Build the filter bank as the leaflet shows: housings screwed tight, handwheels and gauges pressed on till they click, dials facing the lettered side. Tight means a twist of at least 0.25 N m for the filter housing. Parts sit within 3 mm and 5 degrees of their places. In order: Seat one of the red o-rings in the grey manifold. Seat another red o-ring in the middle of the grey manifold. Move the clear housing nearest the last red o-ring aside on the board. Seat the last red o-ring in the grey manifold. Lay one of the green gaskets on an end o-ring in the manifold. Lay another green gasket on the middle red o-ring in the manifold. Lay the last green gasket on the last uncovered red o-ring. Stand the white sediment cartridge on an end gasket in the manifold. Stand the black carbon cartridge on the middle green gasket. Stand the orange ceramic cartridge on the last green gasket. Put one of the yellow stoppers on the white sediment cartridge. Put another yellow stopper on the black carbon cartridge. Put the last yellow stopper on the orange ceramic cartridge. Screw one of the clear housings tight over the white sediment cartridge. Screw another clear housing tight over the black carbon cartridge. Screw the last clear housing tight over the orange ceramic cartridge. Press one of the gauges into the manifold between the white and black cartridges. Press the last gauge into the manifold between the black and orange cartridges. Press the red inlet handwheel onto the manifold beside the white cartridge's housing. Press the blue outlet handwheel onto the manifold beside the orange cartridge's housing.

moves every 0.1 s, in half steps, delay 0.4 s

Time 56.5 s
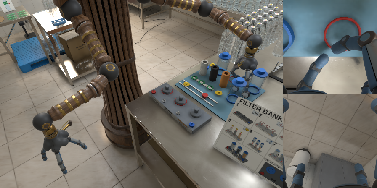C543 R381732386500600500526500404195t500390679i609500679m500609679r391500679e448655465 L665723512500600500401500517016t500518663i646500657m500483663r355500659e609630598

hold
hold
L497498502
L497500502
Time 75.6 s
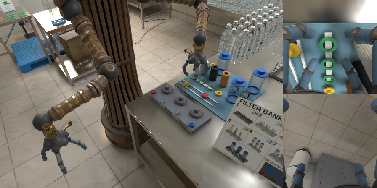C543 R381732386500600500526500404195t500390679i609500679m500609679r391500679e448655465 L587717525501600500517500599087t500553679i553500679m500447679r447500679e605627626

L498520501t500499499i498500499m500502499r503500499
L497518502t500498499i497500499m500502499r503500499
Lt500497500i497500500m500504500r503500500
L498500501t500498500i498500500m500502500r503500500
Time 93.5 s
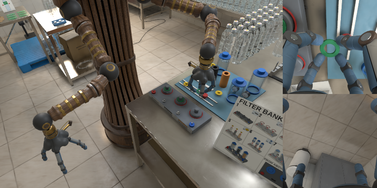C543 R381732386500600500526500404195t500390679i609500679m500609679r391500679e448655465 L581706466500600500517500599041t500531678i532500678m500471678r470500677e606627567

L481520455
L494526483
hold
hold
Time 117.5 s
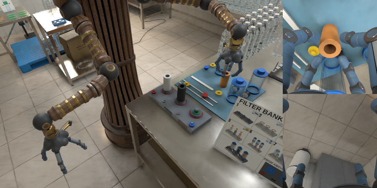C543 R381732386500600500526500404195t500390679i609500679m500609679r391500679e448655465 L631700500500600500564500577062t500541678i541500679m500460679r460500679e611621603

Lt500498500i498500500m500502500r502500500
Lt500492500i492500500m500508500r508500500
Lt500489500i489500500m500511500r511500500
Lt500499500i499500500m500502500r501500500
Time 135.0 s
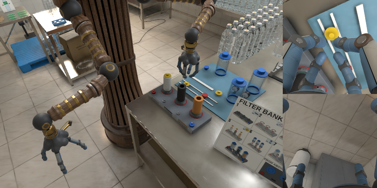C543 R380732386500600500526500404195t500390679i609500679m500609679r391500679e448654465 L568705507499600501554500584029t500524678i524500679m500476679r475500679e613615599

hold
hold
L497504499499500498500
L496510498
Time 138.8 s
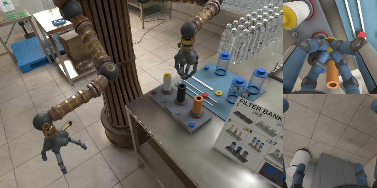C543 R381732386500600500526500404195t500390679i609500679m500609679r391500679e448655465 L557678475501600500554500584011t500516678i516500678m500486678r485500678e610603564

L499508503
hold
hold
L498502501497500499500
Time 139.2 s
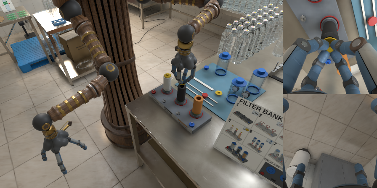C543 R380732386500600500526500404195t500390679i609500679m500609679r391500679e448655465 L551677461501600500554499584011t500516678i516500678m500486678r485500678e605603551

L498508501496500500500
L498516501
L499522503
L499516503
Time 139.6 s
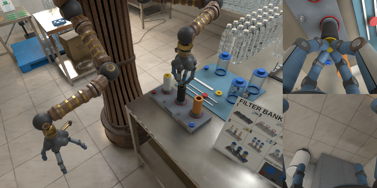C543 R380732386500600500526500404195t500390679i609500679m500609679r391500679e448655465 L551678461501600500554500584011t500516678i516500678m500486678r485500678e606604551

hold
hold
Lt500495498i491501496m501508496r508500496
Lt500498500i497500499m500503499r503500499
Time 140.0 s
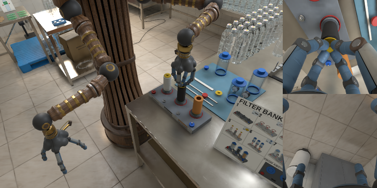C543 R380732386500600500526500404195t500390679i609500679m500609679r391500679e448655465 L551682461500600498554502584011t500516678i516500678m500486678r485500678e606606552

Lt500501500i501500500m500499500r499500500
L498496501
L498480501t500502499i502500499m500498499r498500499
L504462502t500502499i502500499m500498499r498500499e503478501
L531458511499496498500t500506500i506500500m500493500r493500500e510476520
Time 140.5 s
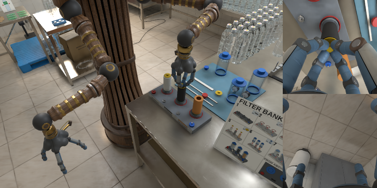C543 R380732386500600500526500404195t500390679i609500679m500609679r391500679e448655465 L551683461500600498554502584011t500516679i516500679m500485679r485500679e606607552

L559470519499490498500t500506501m500493501r493500501e515482535
L584508525498482501500i505500501e518504550
L599546529498474501500e517526560
L603562532499472498500m500499500
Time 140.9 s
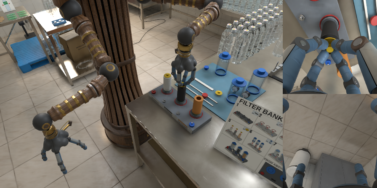C543 R380732386500600500526500404195t500390679i609500679m500609679r391500679e448655465 L552679461500600498554502584016t500518678i518500678m500483678r483500678e606604552

L602564530498474497500
L599564529496476498500e507534552
L600562531498476497500
L600562531498476497500
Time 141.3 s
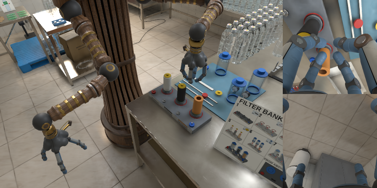C543 R380732386500600500526500404195t500390679i609500679m500609679r391500679e448655465 L569680466501600497542502591028t500524679i524500679m500476679r476500679e610604564

L599562529498478497500
L594560528498476497500e497530525
L584558525496476498500e497526521
L556550517
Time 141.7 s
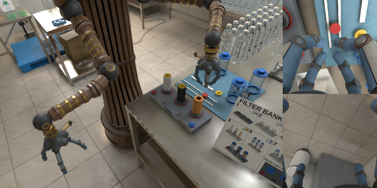C543 R380732386500600500526500404195t500390679i609500679m500609679r391500679e448655465 L592695473503600496524503597029t500524679i524500679m500476679r476500679e612612577

L527536509499496498500
L507518503
hold
hold
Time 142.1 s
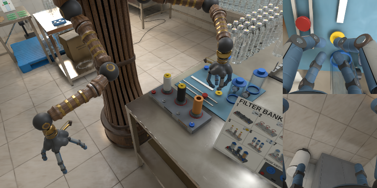C543 R381732386500600500526500404195t500390679i609500679m500609679r391500679e448655465 L614709479504600495506504600029t500524679i524500679m500476679r476500679e612619585

hold
L497502502499500498500
L497508502
L497514502
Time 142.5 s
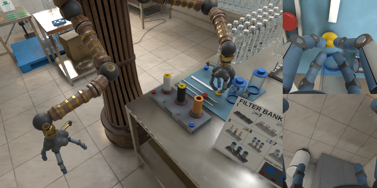C543 R380732386500600500526500404195t500390679i609500679m500609679r391500679e448655465 L618714480504600495504505600029t500524679i524500679m500476679r476500679e611622586

L497518502
L497520502
L497516502
L496508500499500498500
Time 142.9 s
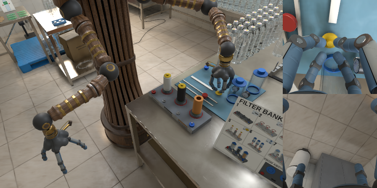C543 R381732386500600500526500404195t500390679i609500679m500609679r391500679e448655465 L618715480505600495504505600029t500524679i524500679m500476679r476500679e611623586

hold
hold
hold
L498498501
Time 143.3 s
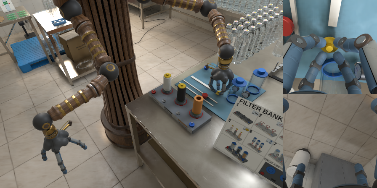C543 R381732386500600500526500404195t500390679i609500679m500609679r391500679e448655465 L618720480505600495504505600029t500524679i524500679m500476679r476500679e610625586

hold
Lt500495500i495500500m500505500r506500500
hold
Lt500495500i495500500m500505500r506500500
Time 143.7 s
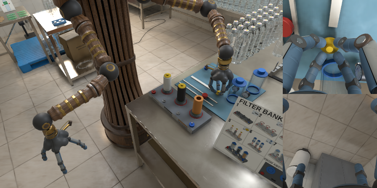C543 R381732386500600500526500404195t500390679i609500679m500609679r391500679e448655465 L617720480506600494504505600029t500524679i524500679m500476679r476500679e610626586

Lt500499499i495500500m500501499r501500499
Li495500500
Lt500497499i499500499m500504498r505500498
Lt500494498i495500497m500508497r510500496
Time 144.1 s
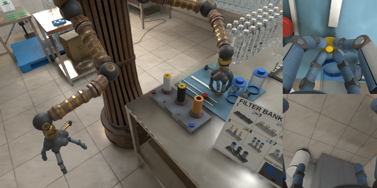C543 R381732386500600500526500404195t500390679i609500679m500609679r391500679e448655465 L618720480506600494504505600025t500521680i520500679m500477680r479500680e610626586

Lt500493497i494500496m500510496r512500495
L498484501i496500498m500507498r507500497
L497462502i495500497m500506497r507500496e506478494
L494434499t500497499i494500497e509462492
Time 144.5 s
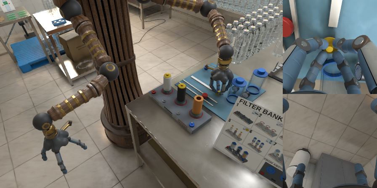C543 R380732386500600500526500404195t500390679i609500679m500609679r391500679e448655465 L617720480505600494504505600022t500521679i517500679m500479679r479500680e610626586

L490410495m500506496r507499496e510456489
L481398486i493499496m499506496r508499496e508454483
L472398475t500496498i492499496m499508496r509499496e506454468
L459406465t500495497i491499495m499509496r510499495e503456456
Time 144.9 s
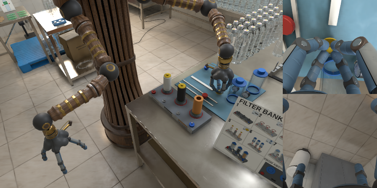C543 R381732386500600500526500404195t500390679i609500679m500609679r391500679e448655465 L617717480506600494504505600012t500515677i516500678m500484678r484501678e611623587

L447416453e499460442
L436430444m500509495e493468426
L428444435e488474418
L423458431e483480414
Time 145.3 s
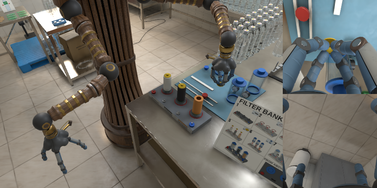C543 R380732386500600500526500404195t500390679i609500679m500609679r391500679e448654465 L614696477506600494504506600012t500515677i515501677m500484677r485501678e613613585

L421470427e477486408
L418476427
L418478427
L419484428e462496406
